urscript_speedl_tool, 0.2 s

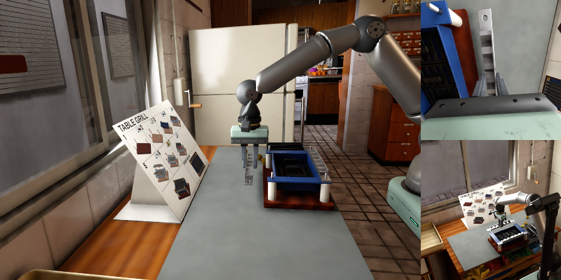R 109 326 809, 0 100 0, -99 0 17, 22. Base. Camera 410, -1 29 96, 100 5 0

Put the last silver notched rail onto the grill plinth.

speedl(in_tool([-0.101, -0.089, -0.173, 0.02, 0.04, 0.00]), a=5)
rq_move(228)
set_base([0.000, 0.000, 0.00])
